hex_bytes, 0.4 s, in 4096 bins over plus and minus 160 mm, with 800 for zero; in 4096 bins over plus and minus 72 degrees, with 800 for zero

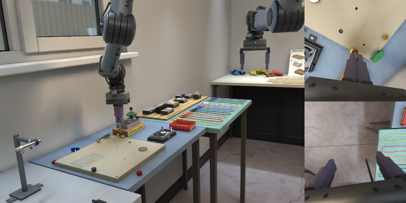R 453 140 1260, 0 100 0, -92 0 40, 94. L -163 331 1188, 0 100 -1, -98 0 20, 5. Base. Camera 1239, -1 21 98, 100 6 0

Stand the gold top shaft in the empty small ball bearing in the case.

800800800800800800000601440747800800800FFF800800800
